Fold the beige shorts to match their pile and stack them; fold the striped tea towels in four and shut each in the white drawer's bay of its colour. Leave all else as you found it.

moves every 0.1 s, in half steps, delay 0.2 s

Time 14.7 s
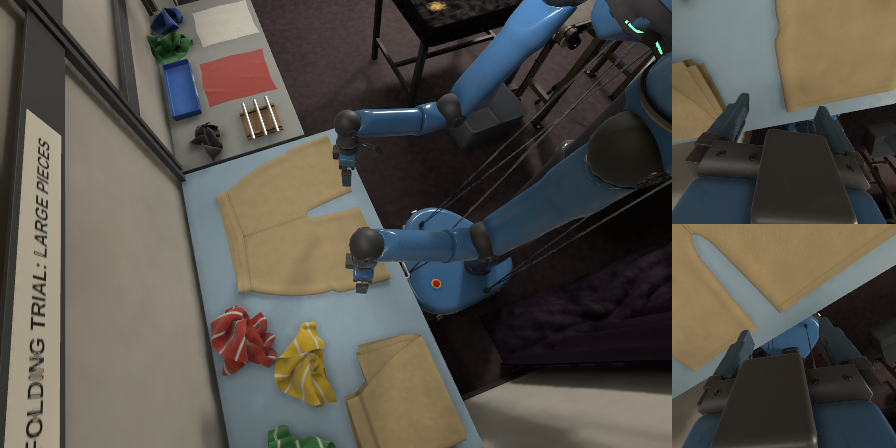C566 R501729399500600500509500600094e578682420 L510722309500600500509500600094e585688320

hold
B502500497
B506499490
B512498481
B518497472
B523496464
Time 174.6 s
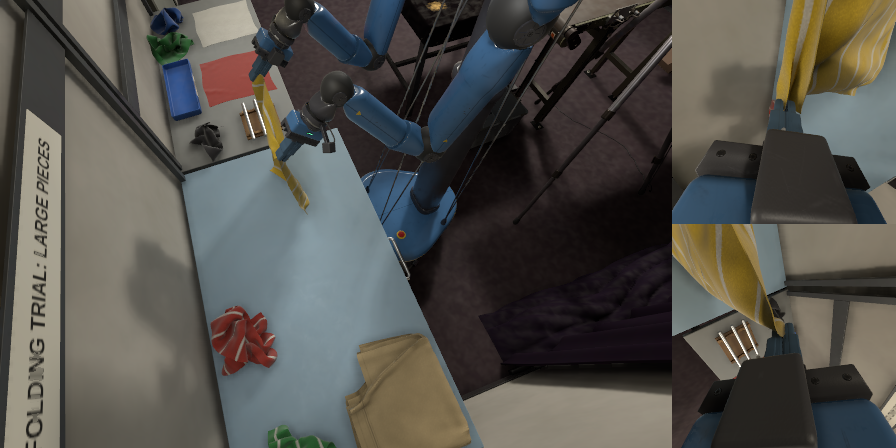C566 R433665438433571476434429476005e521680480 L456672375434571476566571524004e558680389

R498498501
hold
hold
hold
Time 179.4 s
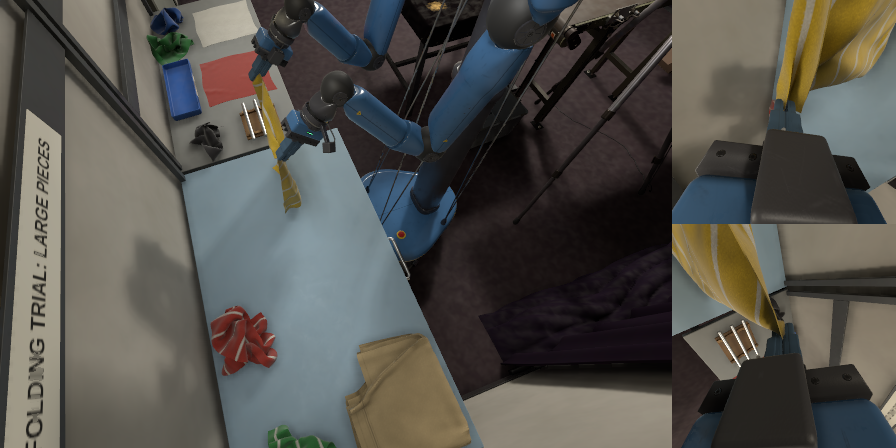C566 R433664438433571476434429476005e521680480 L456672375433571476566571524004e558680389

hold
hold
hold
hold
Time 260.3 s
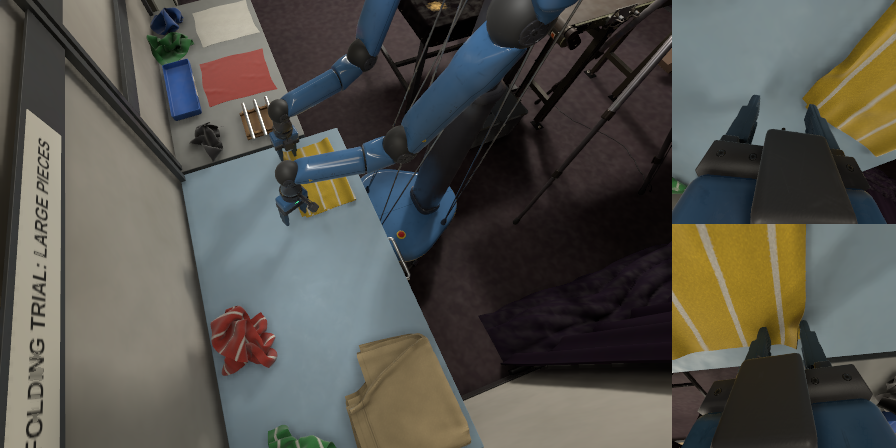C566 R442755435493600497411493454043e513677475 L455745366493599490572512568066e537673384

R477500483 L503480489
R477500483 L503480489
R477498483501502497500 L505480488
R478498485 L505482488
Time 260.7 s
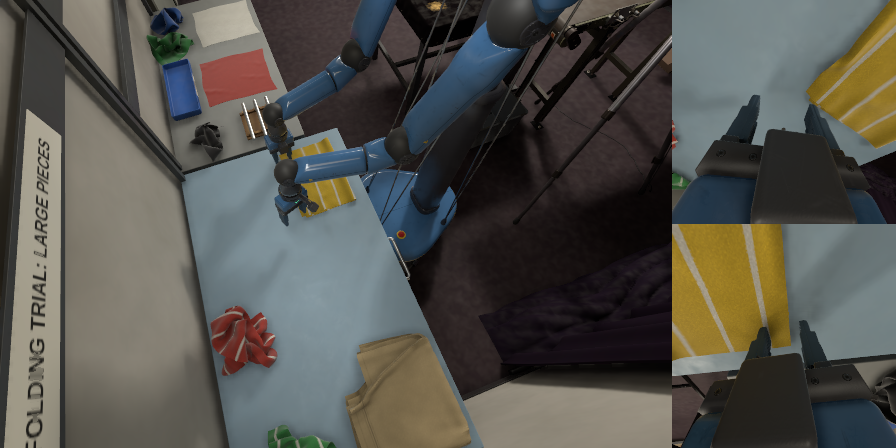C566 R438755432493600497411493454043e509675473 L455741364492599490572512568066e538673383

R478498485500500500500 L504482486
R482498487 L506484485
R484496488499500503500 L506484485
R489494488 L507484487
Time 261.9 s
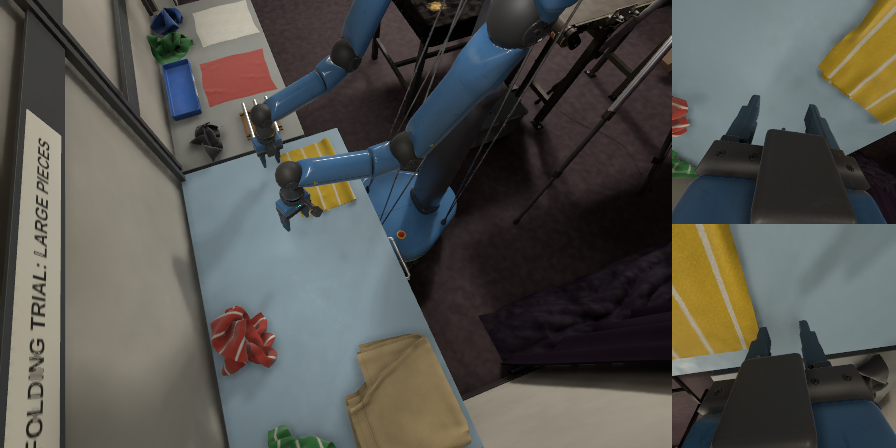C566 R428747424489599496411488455043e501670467 L459731355492599490572512568066e541674380

R499486498 L503496496
L501498497
hold
hold
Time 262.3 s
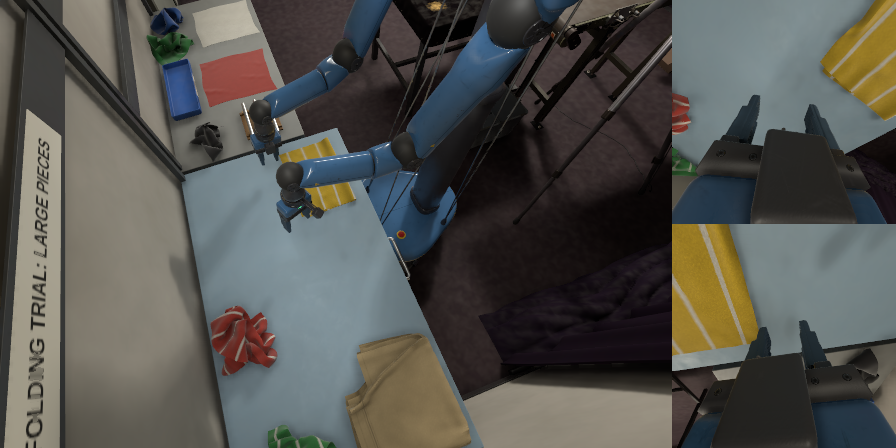C566 R428743423487599496412487455043e503671467 L460730353492599490572512568066e541675380

hold
R497496499498502501500 L501496502501498502500
R495492498498506501500 L502492504504498503497
R491484500497512499500 L505484504505498504500
R486478499497518499500 L506476506507496508500
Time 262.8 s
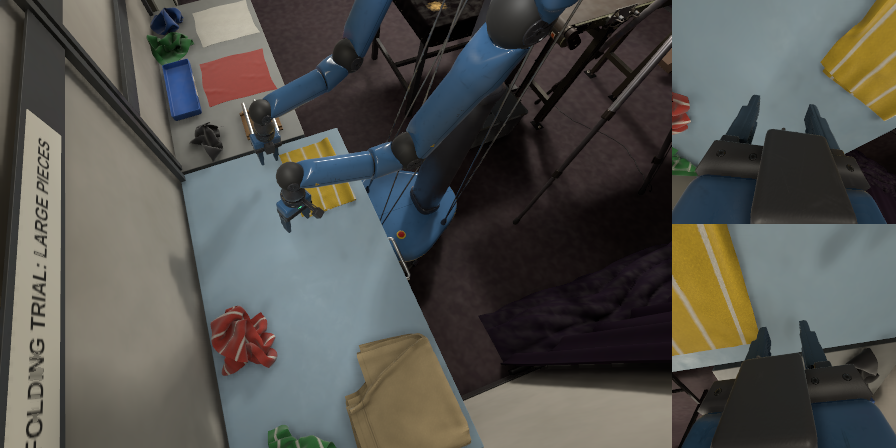C566 R428743423487599495411486456043e503671468 L460729354492599491571512569066e542675380

R483474498496522500500 L507470508510494510500
R480468497495526498500 L508466507511494512497
R478464496495528498500 L509462509512492514500
R476462497495530498500 L510460510512492514500
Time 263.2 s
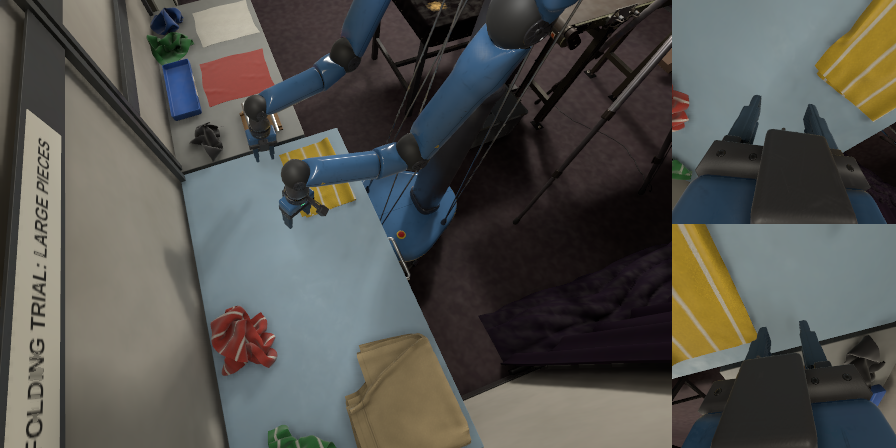C566 R425738423487599494406486470043e501670467 L461724355485599496568513572060e545676380

R474462498495532498500 L510460510512492514500
R474462498495532498500 L507458510512492514497
R476462497495532498500 L508458511514492513500
R475462495493532499500 L510458510515492515500
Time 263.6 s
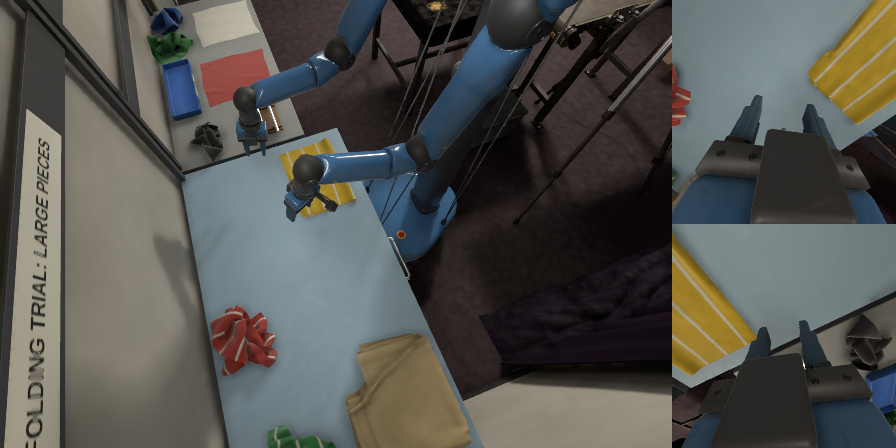C566 R418729422487599493401486497043e496667466 L463714357473596505561513578057e552678380

R476462497493532499500 L510460510513492516500
R476462497495532498500 L510458510512492514497
R476462497494532497500 L509458509512492514500
R474462498493530499500 L507460510515492515500
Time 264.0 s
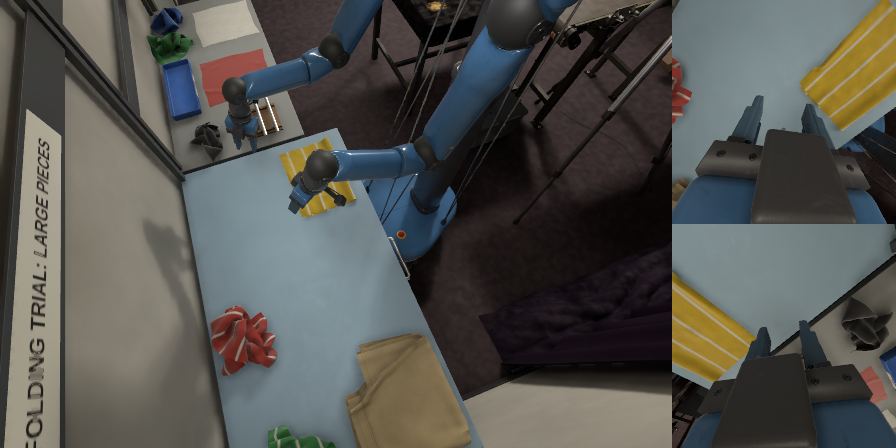C566 R413721421486599492403487520043e493665465 L465705360463592511555512582054e556679381

R474462498495530498500 L508460511515492515500
R474462498495532498500 L510458510512492514497
R476462497495532498500 L508458511512492514500
R475462495495532498500 L508458511513492516500
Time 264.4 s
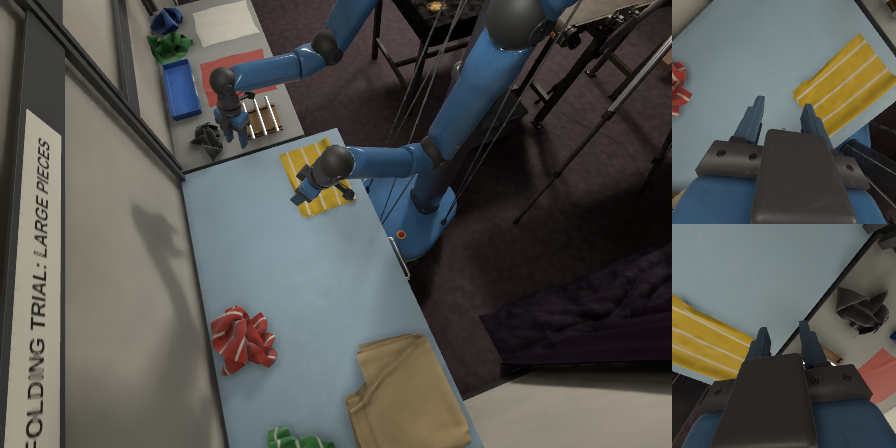C566 R408713421485598490410491543043e488661463 L467696362452586517549510587051e560681382

R475460495493532499500 L510458510513492516500
R476462497493532499500 L510458510512494514500
R474462498495530498500 L509460509514494513500
R476464497495530498500 L507462510512492514500
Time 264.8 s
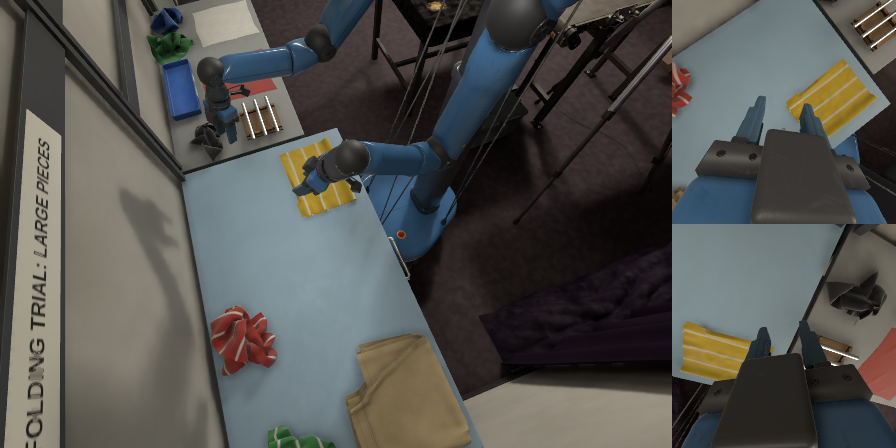C566 R402704420484598489424494564043e483656462 L469687364441578522542506591051e564681383

R478468498495528498500 L507464510511492512500
R481472499495524498500 L507468508510494510500
R484474500496520500500 L506472506508496511500
R487478498497516499500 L506478506507496508500
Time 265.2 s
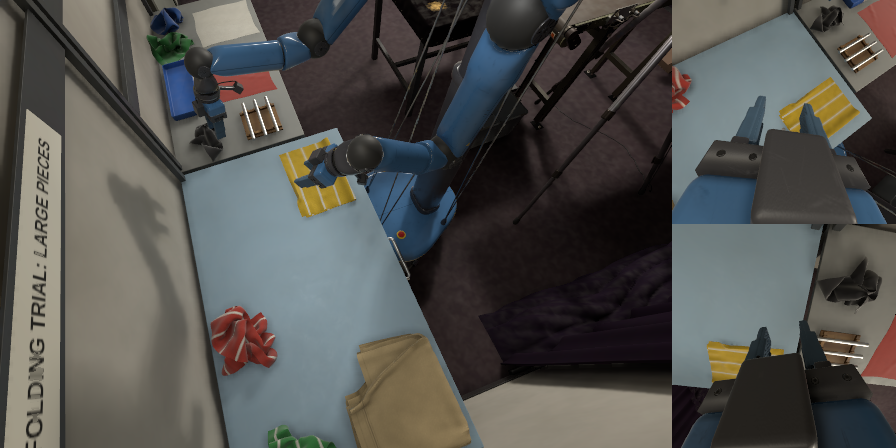C566 R397697419483598489440498580043e479651460 L471678366433570525536502593051e568682384

R492486498497512499500 L505486504505496504500
R496492500 L503492501504498503500
R496496502500502500500 L501496502
hold
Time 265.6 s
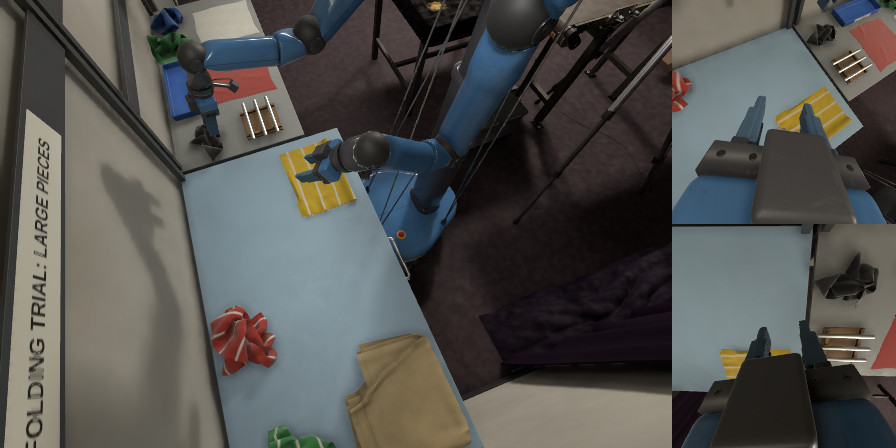C566 R394693419482598489449500586043e476648460 L472674367428565526534500594051e570682385

L500498500
hold
R502498499
hold
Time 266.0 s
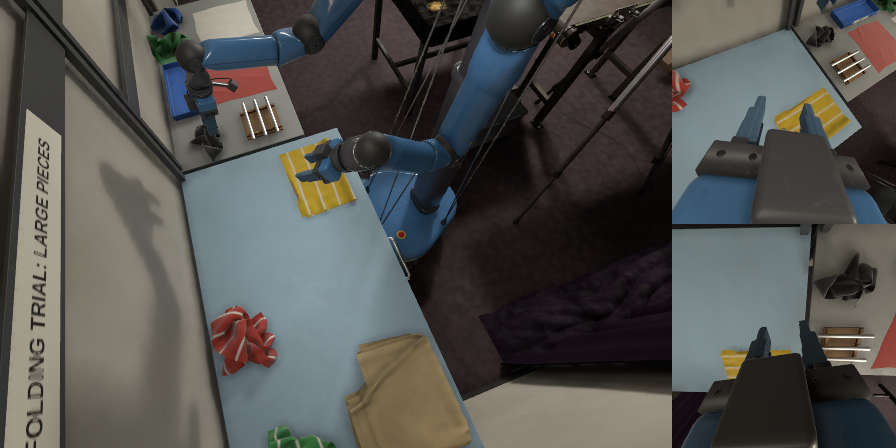C566 R394693419482598489450500586043e476647460 L472674367428565526534499594051e570682385

B500502500
R500500500 B501508502
B502516504
B503524506
L501502490501500502500 B504532508
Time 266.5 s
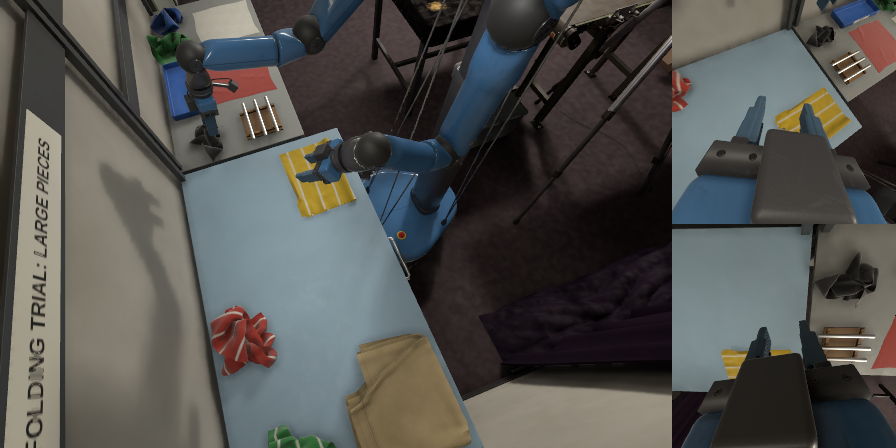C566 R394693418482598489449501586043e476648458 L472674366428565526533500594051e571682384

B504540509
B505546511
B505552512
B506556513
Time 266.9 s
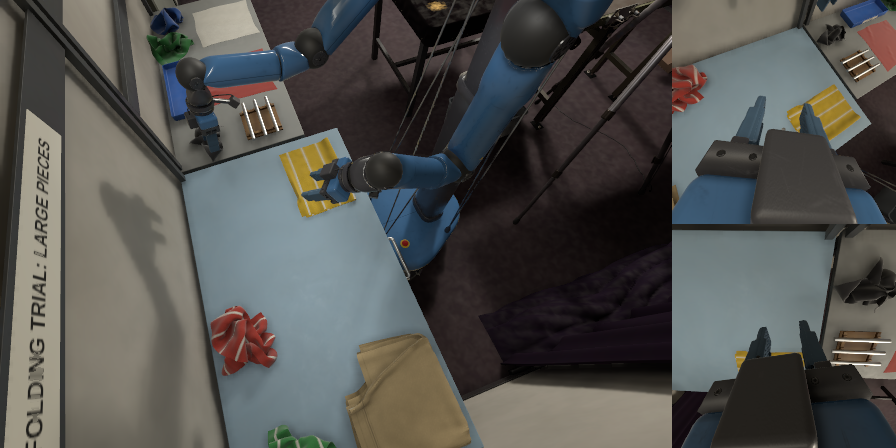C566 R398693400482598488447501585043e479647442 L477674350427564524531500595051e576682370

B506560514
B507562515
B507563515
B507563515
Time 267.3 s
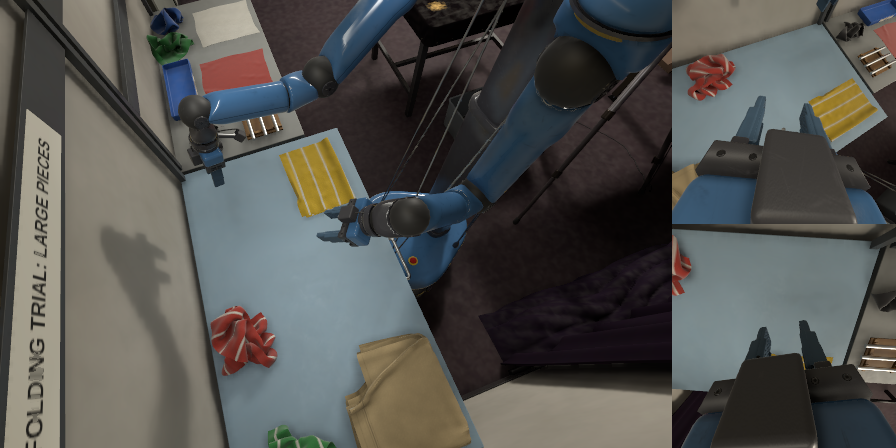C566 R407693368483598488444501583043e486647414 L488674322426564521527500596051e585682346

B506563515
L502498504 B506561515
B506557514
B506553513
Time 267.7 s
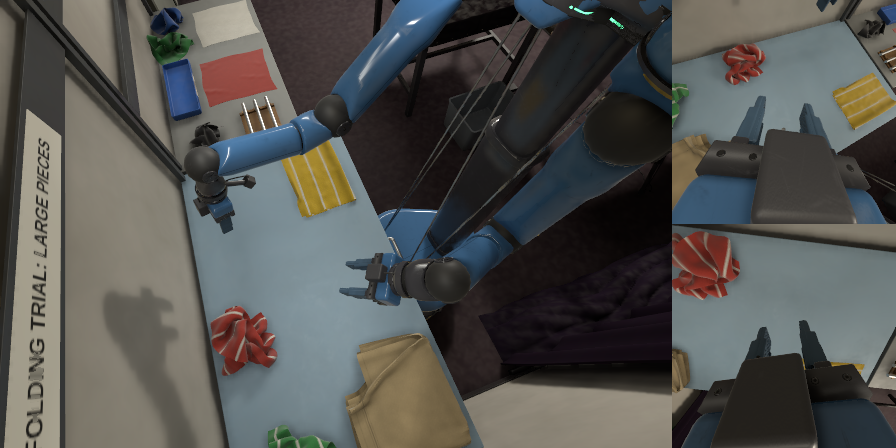C566 R418693332483598487440500580043e494647382 L501674290425564518523500597051e597682319

B505548511
B504542510
B504535509
B503527507
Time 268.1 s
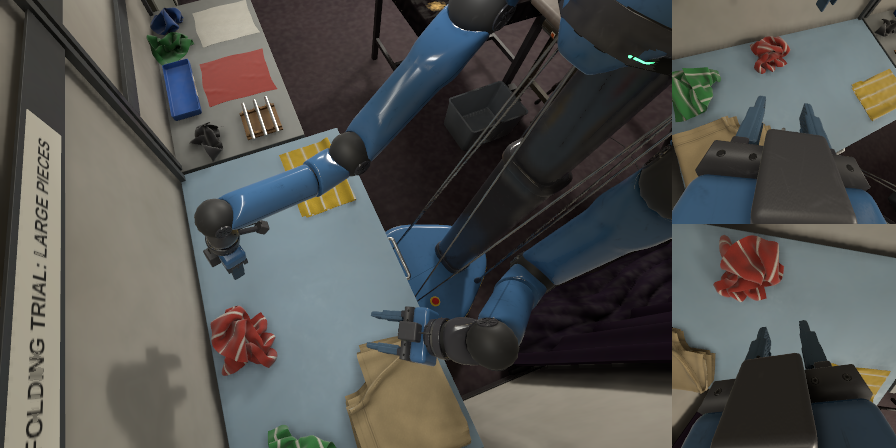C566 R429693302484598487437500578043e503647356 L514674263425564515519499598051e608682297

B502519504
B501511502
hold
hold
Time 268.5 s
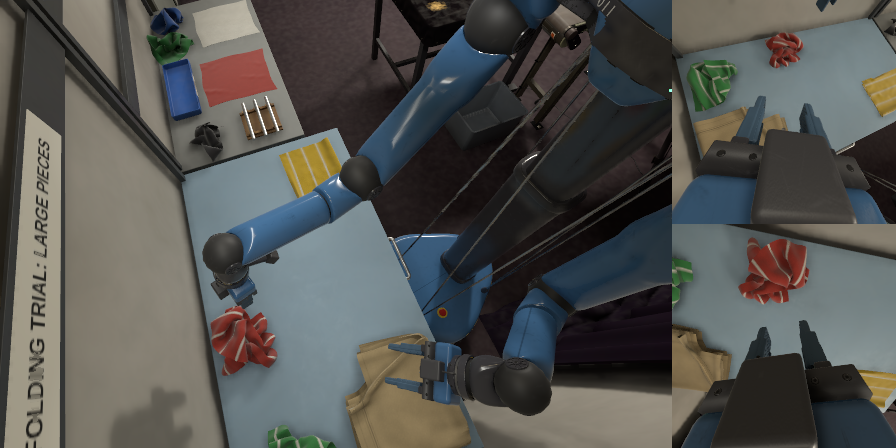C566 R435693287484598487435500576043e508647342 L521674249424564513517499599051e615682285

hold
hold
hold
hold
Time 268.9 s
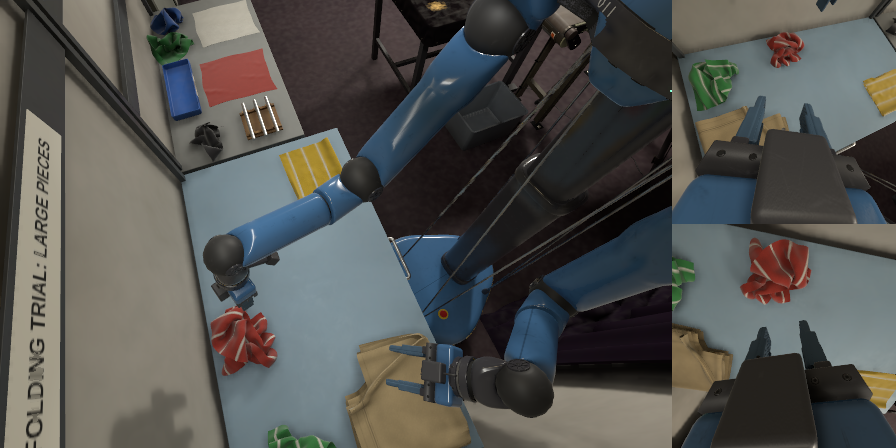C566 R435693287484598486435500576043e509647341 L521674250425564513517500599051e615682284

hold
hold
hold
hold
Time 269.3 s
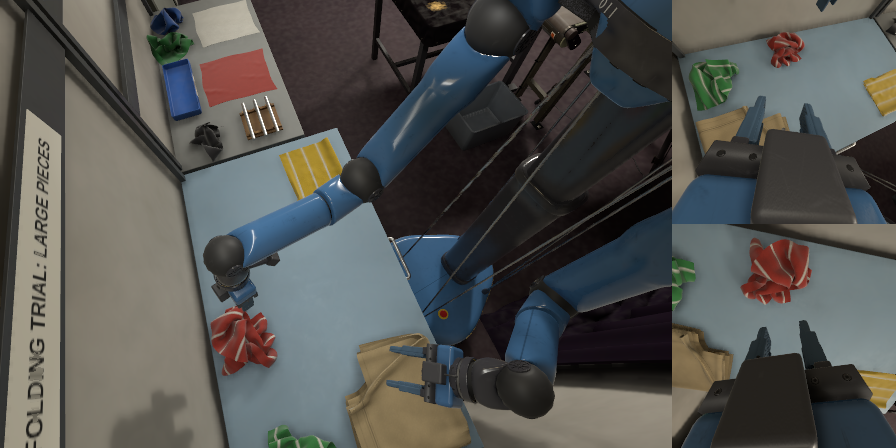C566 R435693286484598486435500576043e509647341 L521674249424564513517500599051e615682284

R500504500 L500504500
R502514499e500514500 L502514499e500514500
R502526499e500530500 L502526499e499530498
R500536500e500540500 L500536500e499540498
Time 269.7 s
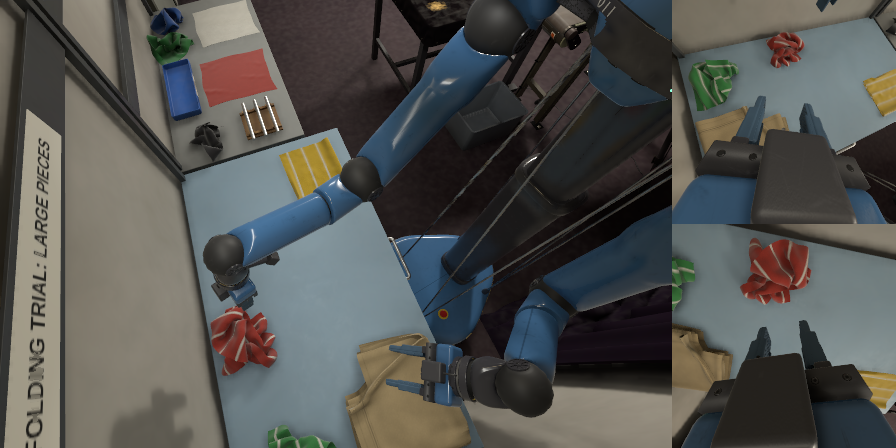C566 R435693287484598486435500576043e509647341 L521674250425564513517500599051e615682285

R498544501e500542500 L498546501e501542502
R500552500e501544502 L498552501e505542504
R500550500e501542502 L500548500e505540504
R500538500e500540500 L503538501e500540500
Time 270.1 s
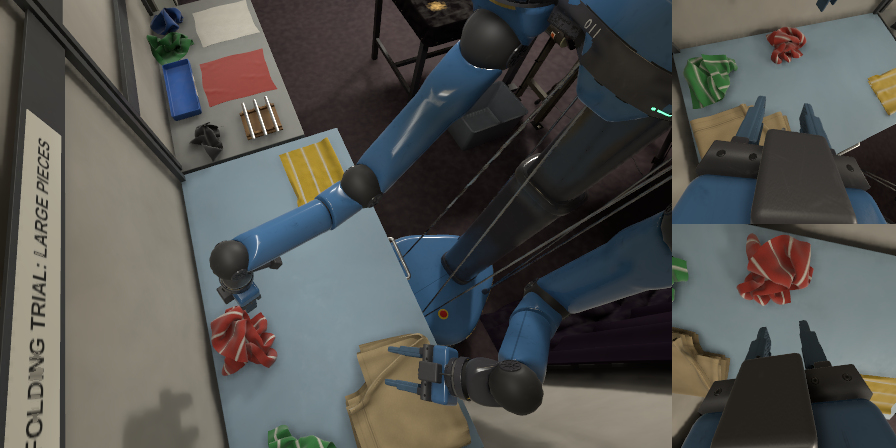C566 R435701286484598486435500576043e509655341 L521683249424564513517500599051e615690285

R500538500e500542500 L503540501e500540500
R500540500e500542500 L500542500e500542500
R501542502e500542500 L500542500e500542500
R500540500e500542500 L500540500e500540500
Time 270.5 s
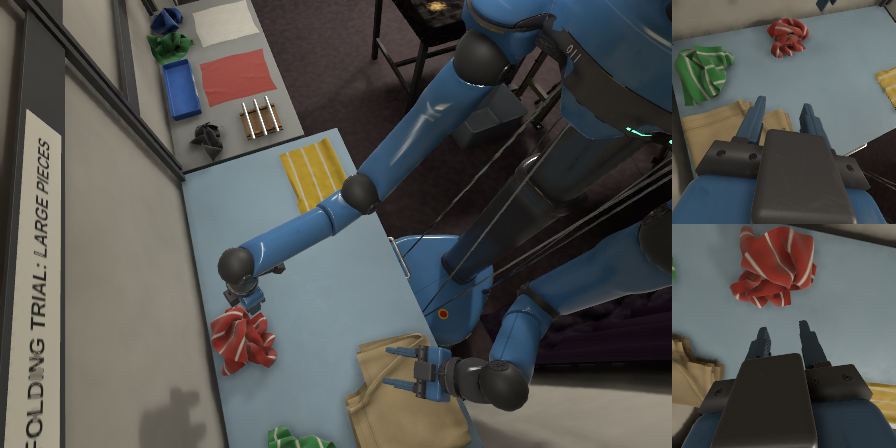C566 R435711286484598486435500576043e509665341 L521693249424564513517500599051e616699285

R500540500e500540500 L500538500e500540500
R500538500e500540500 L501538502e500540500
R500538500e500540500 L503538501e500540500
R500538500e500540500 L502538499e500540500
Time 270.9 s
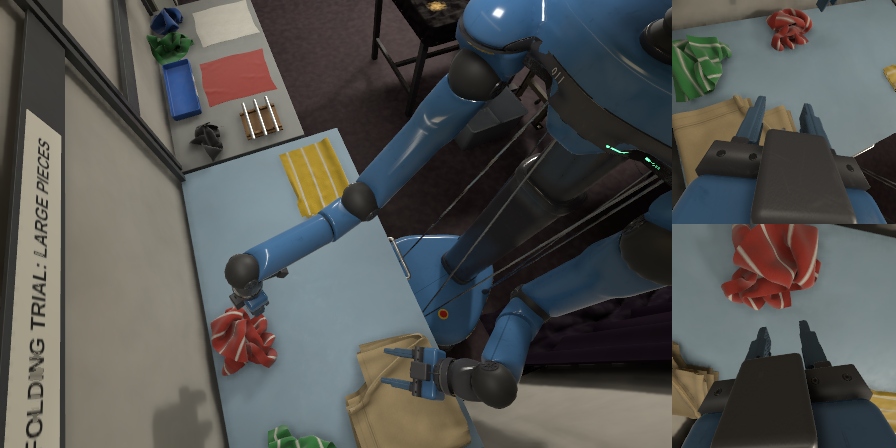C566 R435721287484598486435500576043e509674341 L521702249424564513517500599051e616708285

R502538499e500540500 L500538500e499540498
R500538500e500542500 L500540500e499540498
R501534502e500540500 L500534500e496540497
R501524502e500536500 L500524500e493536495
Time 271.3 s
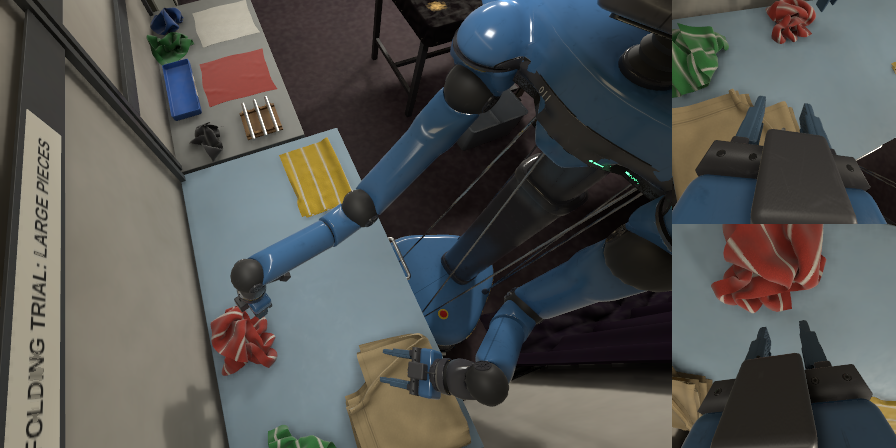C566 R435730286484598486435500576043e509683341 L521711249424564513517500599051e616717285

R500512500e499520498 L501512502e495522496
R500502500
hold
L500500500
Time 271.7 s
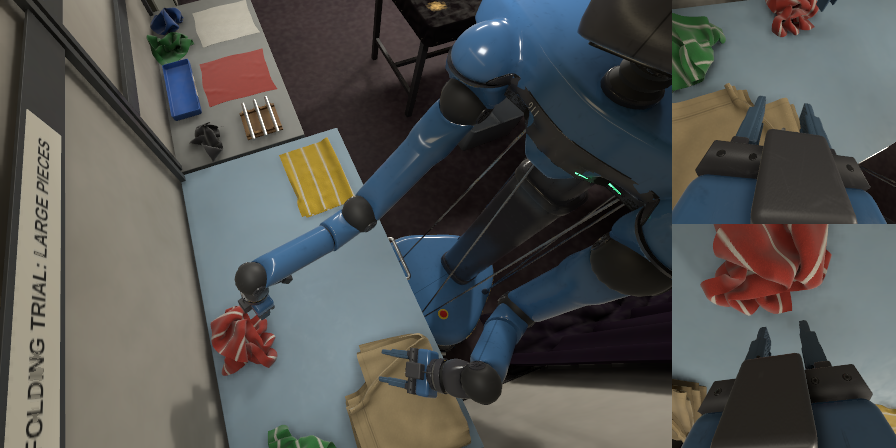C566 R435735286484598486435500576043e509690341 L521716249424564513517500599051e615725284

hold
hold
R500506500 L500506500
R500520500e500518500 L500520500e501518502
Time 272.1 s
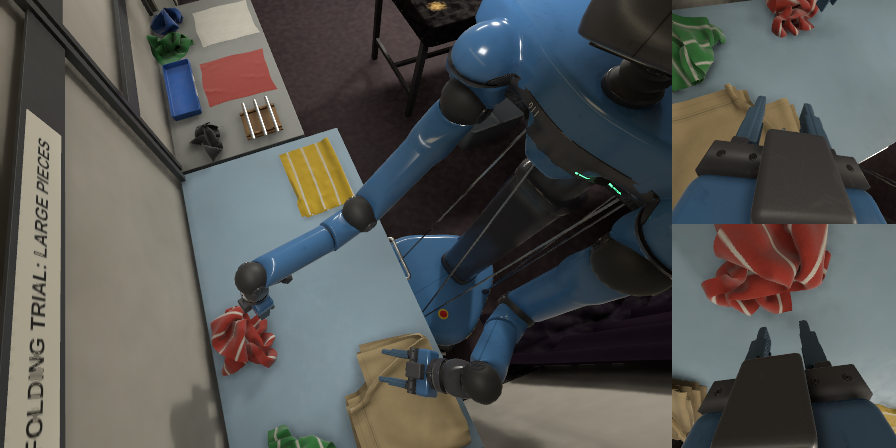C566 R435735287484598486435500576043e509690341 L521716249425564513517500599051e615725284

R502536499e500536500 L500536500e500536500
R502542499e500544500 L500542500e500544500
R500536500e500542500 L500536500e497542499
R498524501e500528500 L500524500e497528499
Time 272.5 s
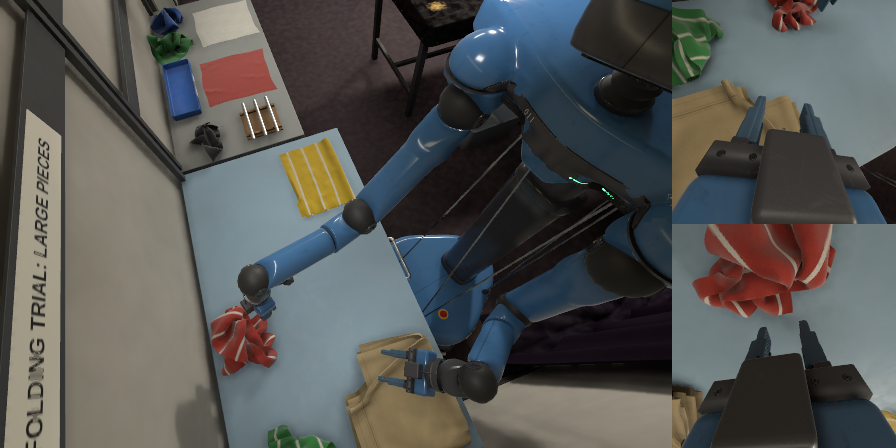C566 R435741286484598486435500576043e509694341 L521722249425564513517500599051e615729285

hold
hold
R503500501
hold
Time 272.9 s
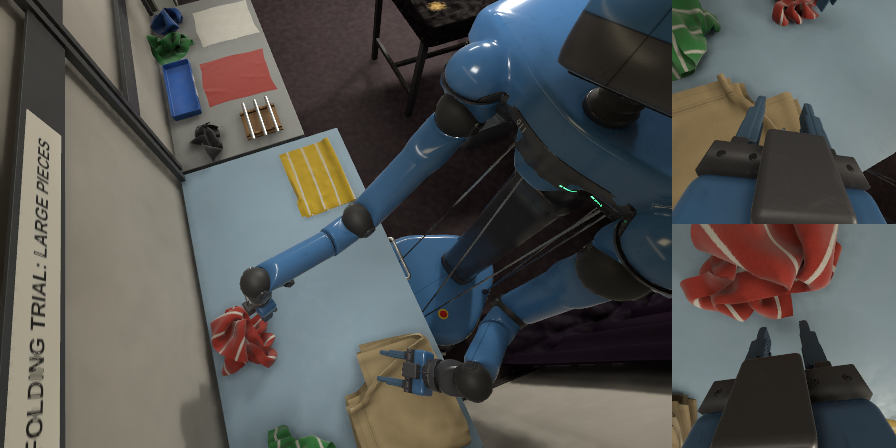C566 R435745286484598486435500576043e509700341 L521726249424564513517500599051e615735284

hold
R498502496
R495504491502500499497
R492508489503500496500
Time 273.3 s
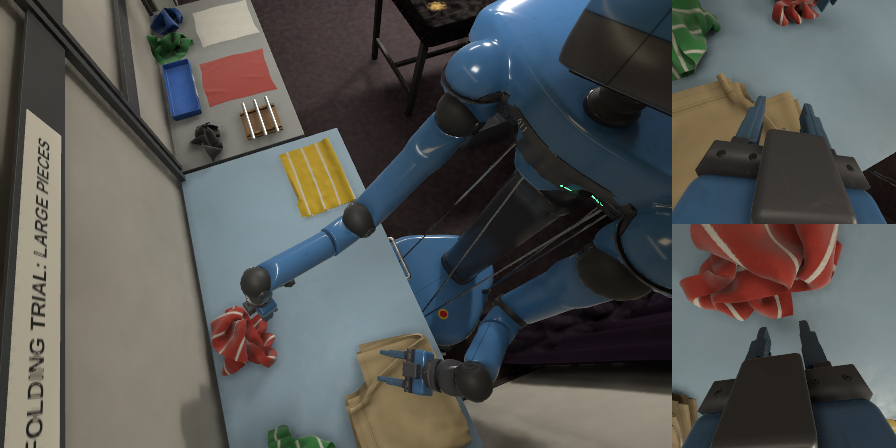C566 R435745286484598486435500576043e509700341 L521727249425564513517500599051e615735284

R490512485504502495500
R490514485504502495500
R493514488
R495514491502500499500
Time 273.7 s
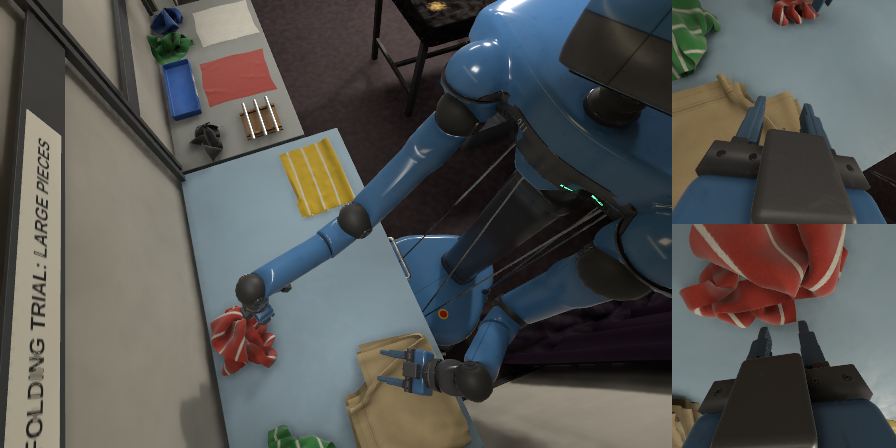C566 R433747283487599489436500577040e506694338 L521727249424564513517500599051e615735284

R496516493
R497518495
R498518496
R498514496
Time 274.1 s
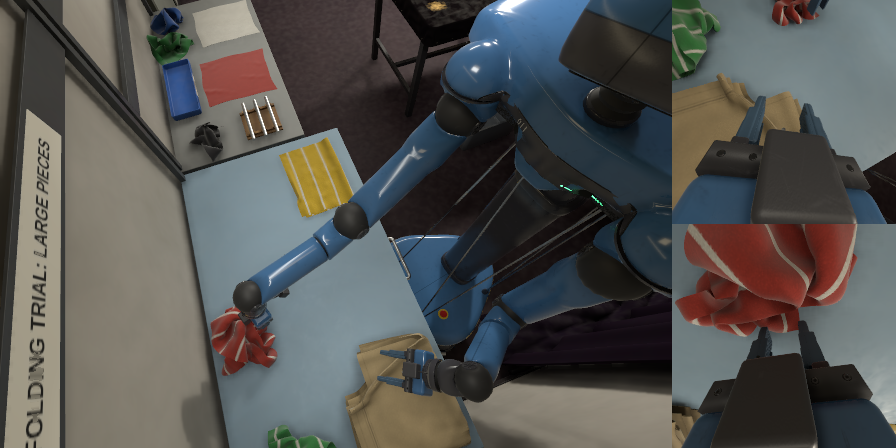C566 R432751282488599490436500577040e503688335 L521727249424564513517500599051e615735284

R499510498
R500506500
R500502500
hold
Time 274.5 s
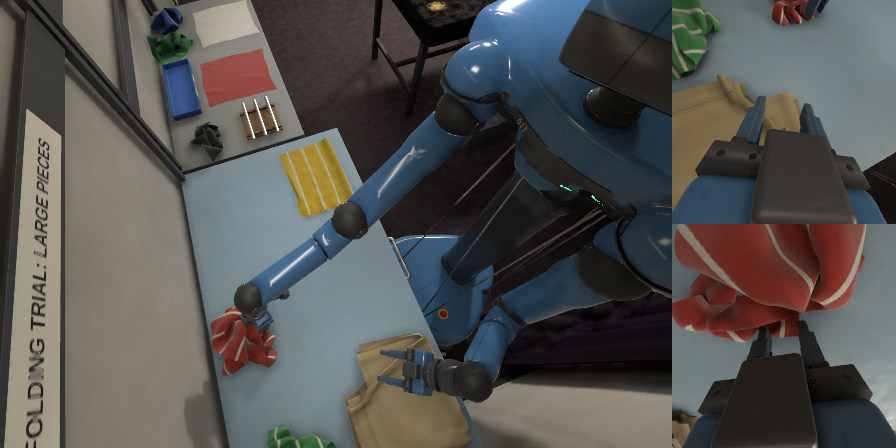C566 R432754281488599490436500577040e503686335 L521727249424564513517500599051e615735284

hold
R504500498500500500493
R504500495
hold
hold
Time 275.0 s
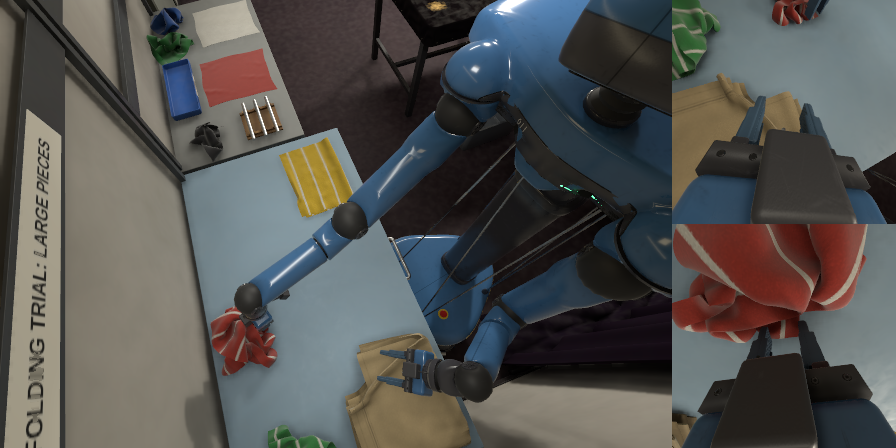C566 R432754281488599490436500577040e503686335 L521727249425564513517500599051e615735284

hold
hold
hold
hold
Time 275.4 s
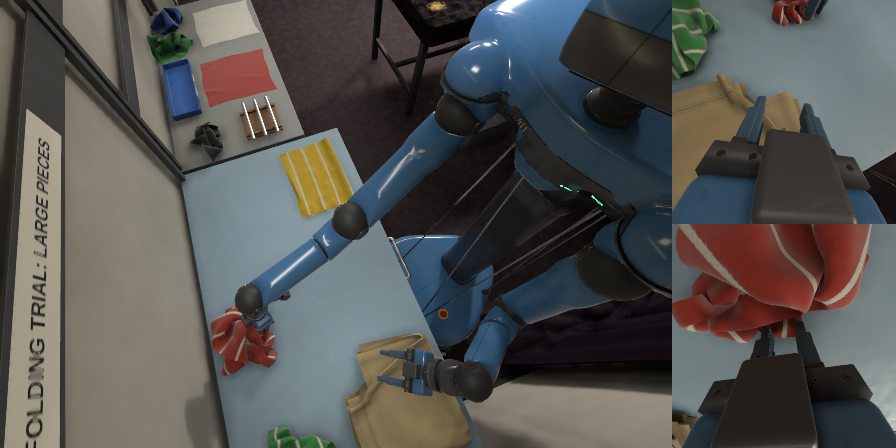C566 R432754280488599490436500577033e503686334 L521727249425564513517500599051e615735284

R500500500
R500504500
R500506500
R499506498
R498506501500500500495
R499506503
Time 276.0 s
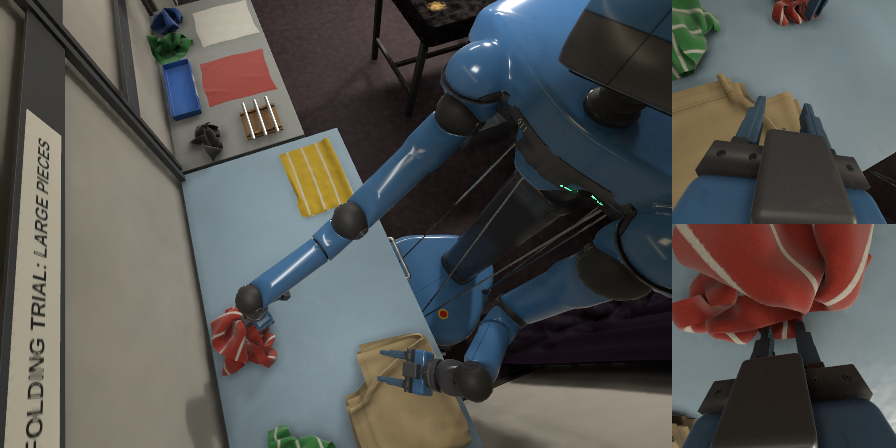C566 R432756280488599490436500577033e502686334 L521727249424564513517500599051e615735284

R497508504500500500490
R496508505
R497506506499500498494
R497506506
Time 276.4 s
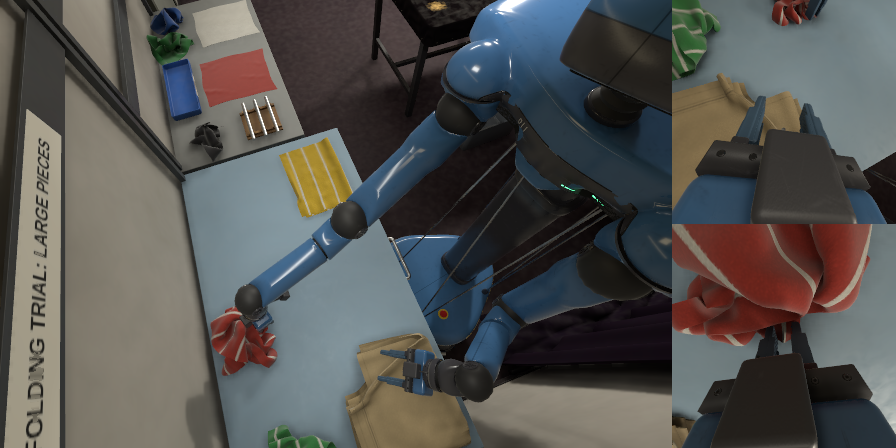C566 R432756281488599490436500577023e502684334 L521726249424564513517500599051e615735285

R497508506500500500495
R497508506
R497508506500500500494
R494508510502500499494
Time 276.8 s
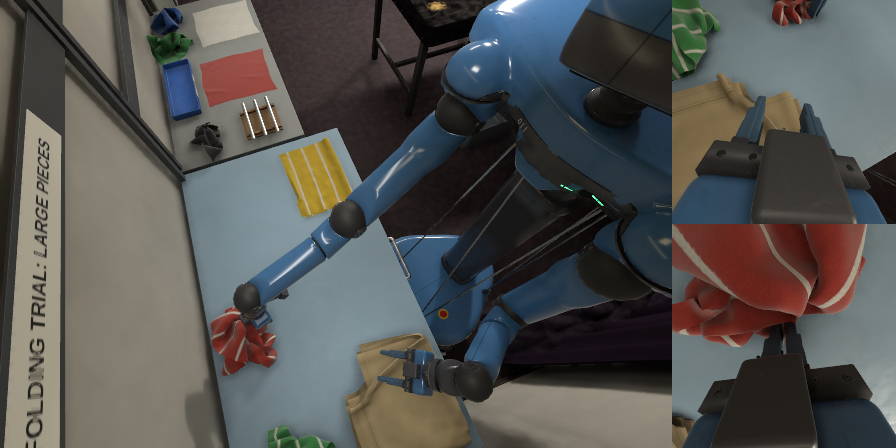C566 R431756281488599490436500577011e501684334 L521727249424564513517500599051e615735285

R496508509
R497508506500500500500
hold
hold
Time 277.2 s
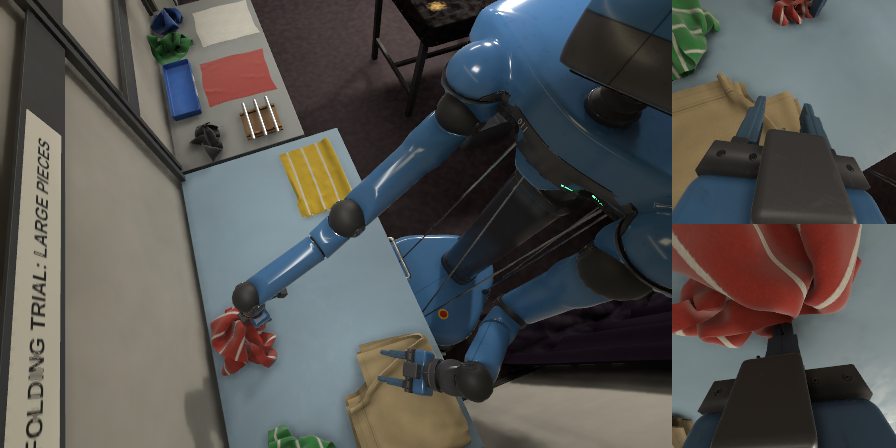C566 R430756282488599490436500577003e500683334 L521727249424564513517500599051e615735284

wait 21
R498500501
hold
hold
R500500500
hold
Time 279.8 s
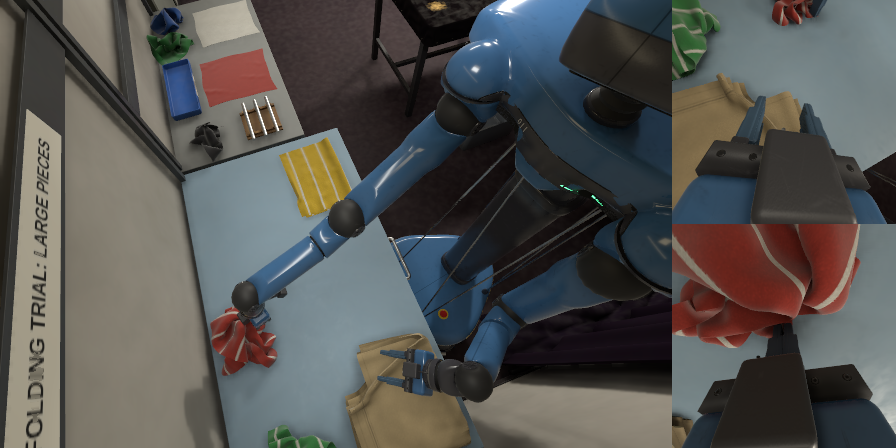C566 R430756282488599490436500577003e500683335 L521727249425564513517500599051e615735285

hold
R500500500
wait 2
R500500500500500500506
hold
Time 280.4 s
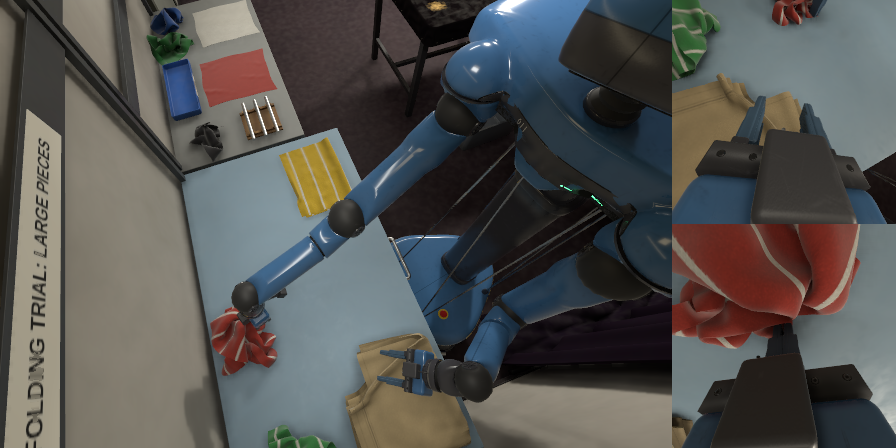C566 R430756282488599490436500577003e500683334 L521727249424564513517500599051e615735284

hold
hold
R501500502500500500497
hold
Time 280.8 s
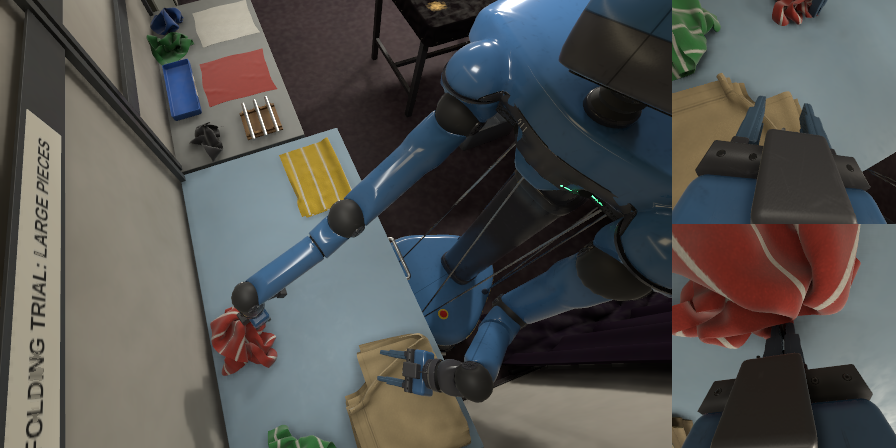C566 R430756282488599490436500577008e500682334 L521727249424564513517500599051e615735284

hold
hold
R500500500500500500506
hold
